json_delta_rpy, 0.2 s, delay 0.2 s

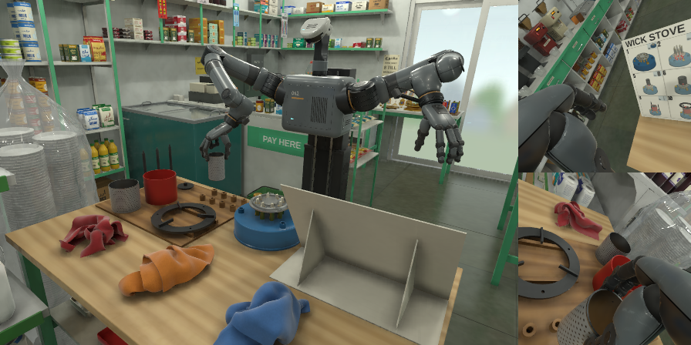R 482 -210 202, 0 -1 -100, 75 -66 0, 57, tips 17 11 123, 27 84 125, 6 85 124, -13 42 57. L 399 522 332, 0 0 -100, -70 -71 0, 96, tips 17 13 122, 29 -106 123, 6 -107 125, -18 -107 121. Camera 1417 636 579, -78 -53 -33, -57 82 2

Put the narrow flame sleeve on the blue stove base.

{"right": {"position": {"x": 10.9, "y": 45.3, "z": 9.9}, "rotation": {"roll": 0.4, "pitch": 0.1, "yaw": 1.2}, "grip": 0.44}, "left": {"position": {"x": 0.0, "y": -0.1, "z": 0.0}}}
